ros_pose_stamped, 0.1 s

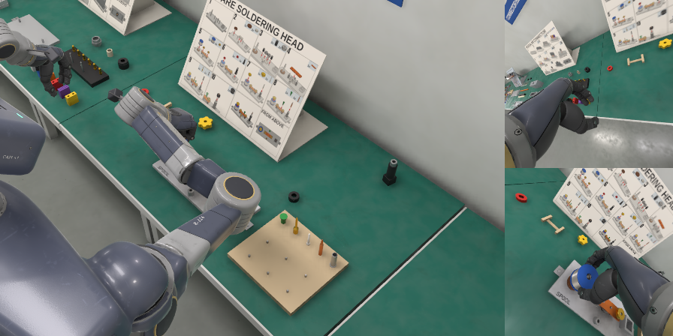R 555 115 81, -1 1 -100, 100 -8 -1, 42, tips 15 18 124, 24 75 125, 6 75 125, -10 42 56, -22 42 51. L 478 400 193, 0 0 -100, -97 -26 0, 33, tips 15 -23 125, 23 -70 125, 7 -70 126, -10 -40 66, -21 -39 60. Base. Camera -175 -587 1097, 56 37 -74, 54 -84 0
right_pose: {position: {x: 0.5554, y: 0.1146, z: 0.0806}, orientation: {x: -0.734, y: -0.679, z: -0.001, w: 0.009}}
right_gripper: {position: 0.0424}
right_thumb: {thumb_x: 0.0151, thumb_y: 0.0176, thumb_z: 0.1242}
right_index: {index_x: 0.0238, index_y: 0.0749, index_z: 0.1253}
right_middle: {middle_x: 0.0060, middle_y: 0.0751, middle_z: 0.1254}
right_ring: {ring_x: -0.0104, ring_y: 0.0423, ring_z: 0.0559}
right_little: {little_x: -0.0219, little_y: 0.0418, little_z: 0.0510}
left_pose: {position: {x: 0.4778, y: 0.3996, z: 0.1927}, orientation: {x: 0.794, y: -0.608, z: -0.001, w: 0.001}}
left_gripper: {position: 0.0327}
left_thumb: {thumb_x: 0.0146, thumb_y: -0.0226, thumb_z: 0.1248}
left_index: {index_x: 0.0231, index_y: -0.0702, index_z: 0.1254}
left_middle: {middle_x: 0.0065, middle_y: -0.0704, middle_z: 0.1256}
left_ring: {ring_x: -0.0099, ring_y: -0.0400, ring_z: 0.0661}
left_little: {little_x: -0.0213, little_y: -0.0390, little_z: 0.0596}
base: {forward: 0.0000, left: 0.0000, turn_left: 0.000}

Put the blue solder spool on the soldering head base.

right_pose: {position: {x: 0.5556, y: 0.1151, z: 0.0758}, orientation: {x: -0.734, y: -0.679, z: -0.002, w: 0.009}}
right_gripper: {position: 0.0278}
right_thumb: {thumb_x: 0.0165, thumb_y: 0.0378, thumb_z: 0.1203}
right_index: {index_x: 0.0230, index_y: 0.0635, index_z: 0.1232}
right_middle: {middle_x: 0.0059, middle_y: 0.0643, middle_z: 0.1224}
right_ring: {ring_x: -0.0106, ring_y: 0.0426, ring_z: 0.0556}
right_little: {little_x: -0.0215, little_y: 0.0417, little_z: 0.0509}
left_pose: {position: {x: 0.4776, y: 0.3996, z: 0.1928}, orientation: {x: 0.794, y: -0.608, z: -0.001, w: 0.001}}
left_gripper: {position: 0.0325}
left_thumb: {thumb_x: 0.0148, thumb_y: -0.0232, thumb_z: 0.1241}
left_index: {index_x: 0.0232, index_y: -0.0702, index_z: 0.1255}
left_middle: {middle_x: 0.0066, middle_y: -0.0703, middle_z: 0.1257}
left_ring: {ring_x: -0.0099, ring_y: -0.0400, ring_z: 0.0658}
left_little: {little_x: -0.0210, little_y: -0.0389, little_z: 0.0597}
base: {forward: 0.0001, left: 0.0001, turn_left: 0.000}
